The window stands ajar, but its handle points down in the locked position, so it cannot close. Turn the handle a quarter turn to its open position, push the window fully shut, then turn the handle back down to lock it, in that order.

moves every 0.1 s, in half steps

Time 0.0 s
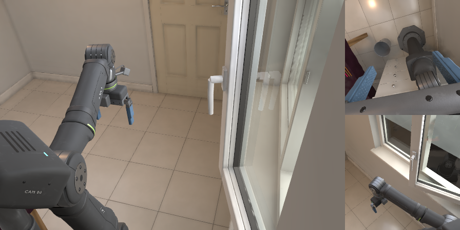C537 R442649442500600500596500472110

R500500500500500500460
R509496504499506496460
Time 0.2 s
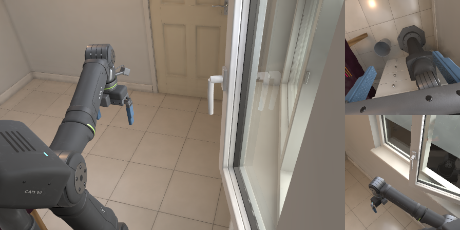C537 R442649442500600500596500471110

R523488509498514490460
R542480511498524484500
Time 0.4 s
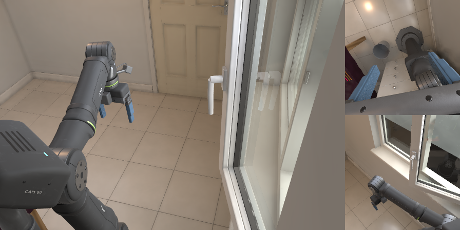C537 R445647443505600499594495465085

R555474507503534477460
R565470505508542471472
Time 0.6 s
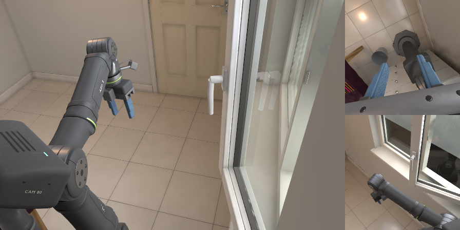C537 R452644444514599499587488453047

R570466502512544466500
R573464497514544466500
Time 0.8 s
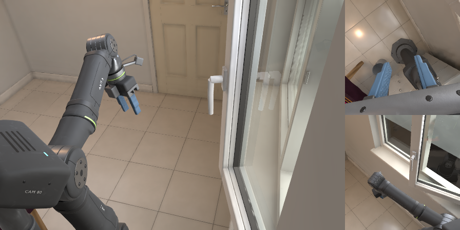C537 R459641444526597500576480438046

R572462493516546465500
R572462493518546465500
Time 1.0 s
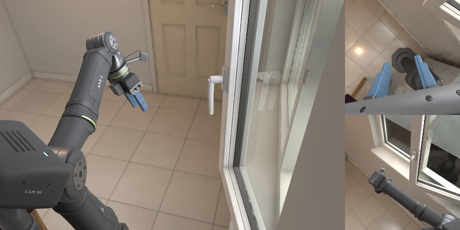C537 R467637443537593501562476425046

R572462491520544462500
R571462487520542462500
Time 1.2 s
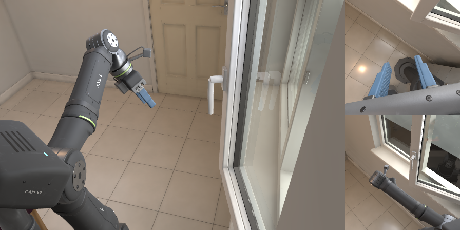C537 R475632442549587500546474415046

R569462487520542462500
R571462487520544462500
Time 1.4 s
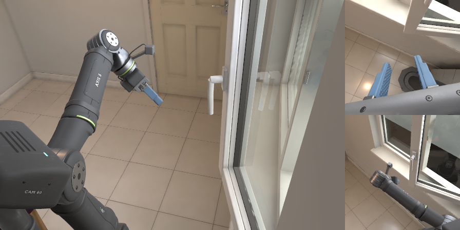C537 R482628441560580498528476407046

R569462486520544462500
R568462484520542462500
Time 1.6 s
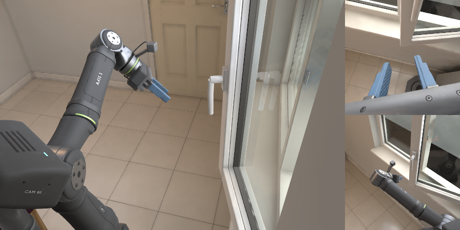C537 R489624439570571493510481402046

R566462484520542464500
R562464485519540467500
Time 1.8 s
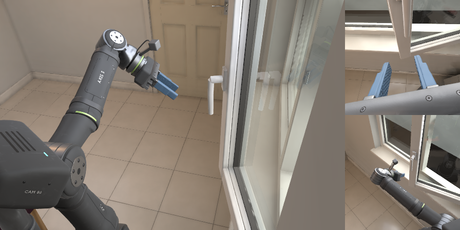C537 R497620438577563486492488401046

R552468487515534470500
R543474490512528472500
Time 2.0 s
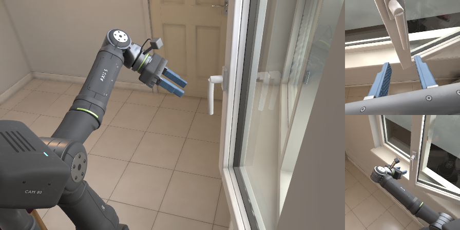C537 R502617436581555480480495402046

R531482492510520481500
R519488493507512488500
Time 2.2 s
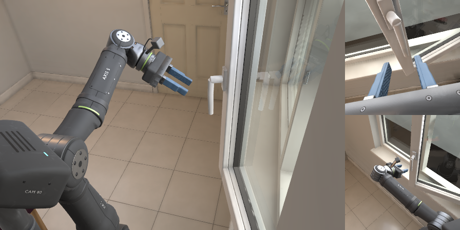C537 R505615435583551476473500404046

hold
hold
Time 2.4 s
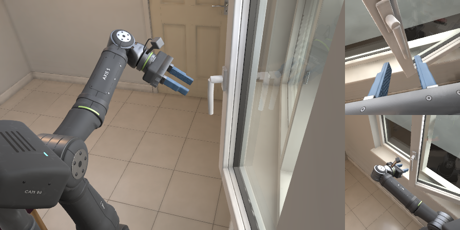C537 R505615435583550476472501404046

R502504500
R517520494
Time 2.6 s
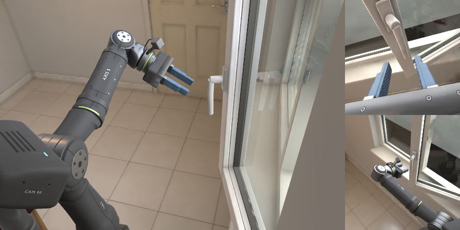C537 R506616435583550476472500404046

R534538488
R553552481
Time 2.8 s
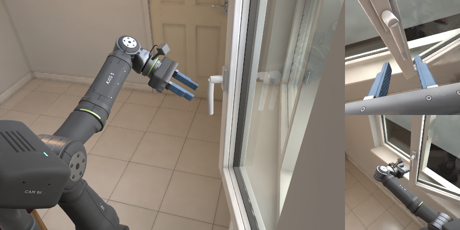C537 R510620433583550476472500404046

R567560478
R565552478
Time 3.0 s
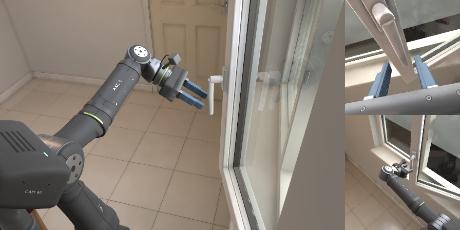C537 R518627431583550476472500404046

R550536484500500500460
R533522490500500500460
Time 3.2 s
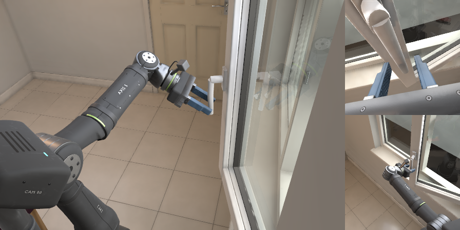C537 R523630429583550476472500404046

R521514495500500500460
R510506498
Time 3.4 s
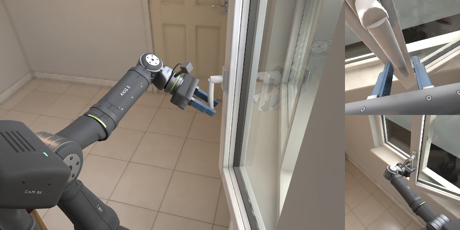C537 R524631429583550476472500404028

R504502499500500500462
hold
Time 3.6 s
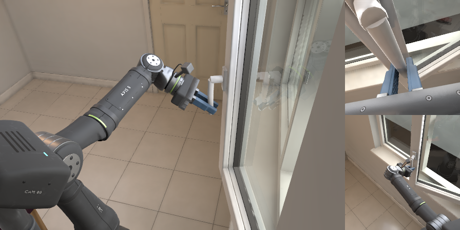C537 R525631429583550476472500404017

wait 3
R500498484490500500500
R502496467479500499500
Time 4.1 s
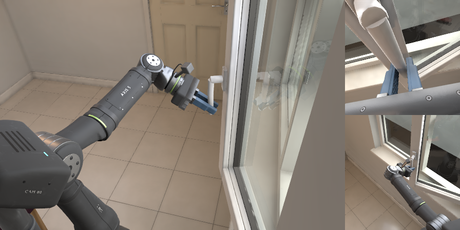C537 R525631429583550476473499404017

R503492452467502498500
R505488445460504497500
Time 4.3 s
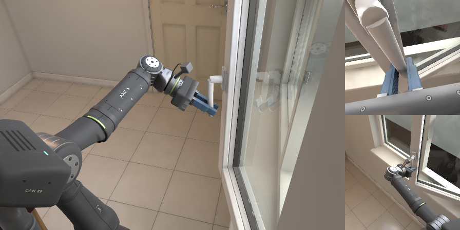C537 R524631426584546471474489404017

R506484447458504498500
R506480447458504496500
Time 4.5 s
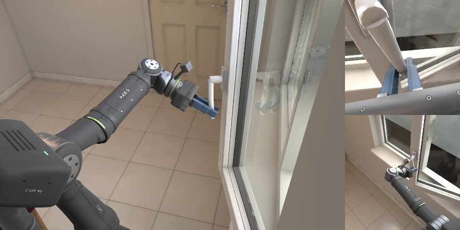C537 R525630422584541465474475407017

R506476449458504496500
R505472452458504496500
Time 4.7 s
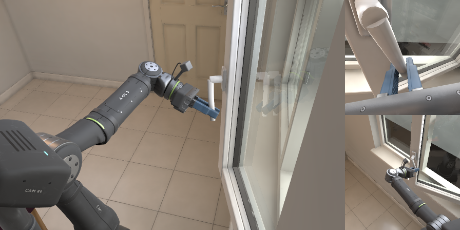C537 R525629419585535460474462411017

R505468453458504496500
R506466455459504493500
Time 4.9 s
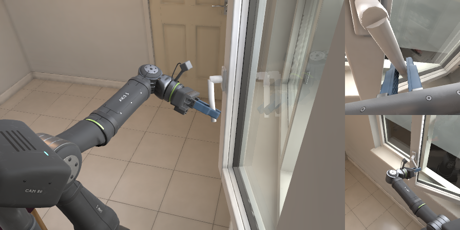C537 R525627416585528455473450418017

R504462458459504493500
R505460462459504493500
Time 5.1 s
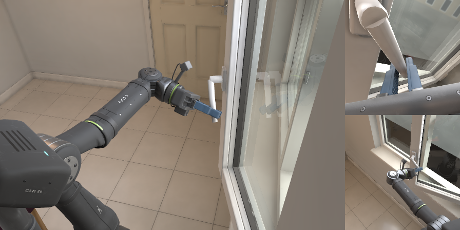C537 R525625413585520452473439426017

R504456464459504493500
R503454468459504493500
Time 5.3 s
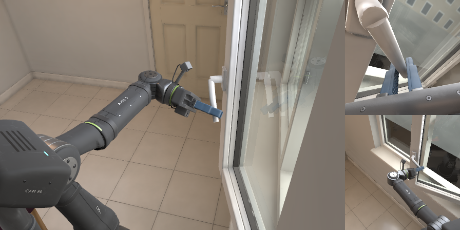C537 R526622410585512450472429435017

R503450470457502494500
R502448475459502493500
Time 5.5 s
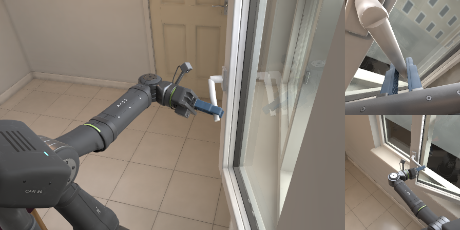C537 R526619408586504448472420447017

R501448479459502491500
R500446484459502491500
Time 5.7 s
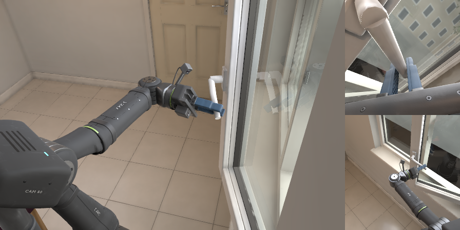C537 R526615406585496448471414459017

R503434485459502491500
R502434489461500493500
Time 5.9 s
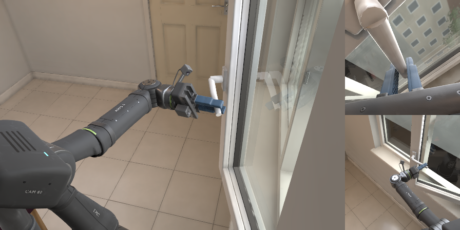C537 R526611405585486450470408474017

R499456496469500493500
R500456498478500493500
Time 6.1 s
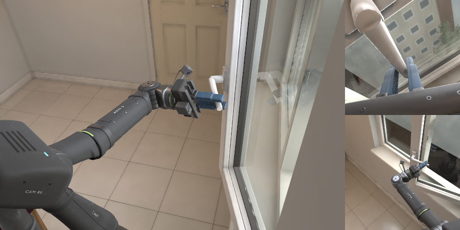C537 R526607405585479452469406486017

R502458500484500494500
R500464500488498495500
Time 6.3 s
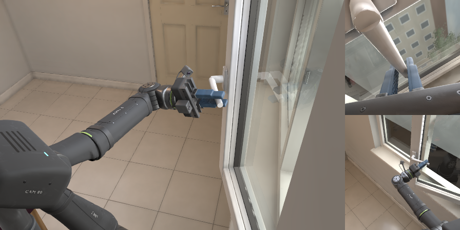C537 R527605405585475454469405493018

R498472500492498494500
R500470500494500493500
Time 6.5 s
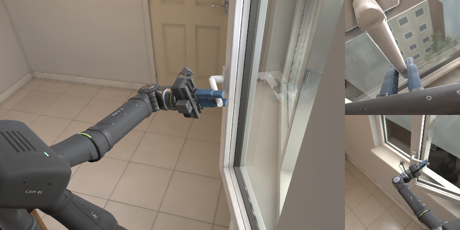C537 R527605405585473455469405497017

R506474501
R515492503501504494500
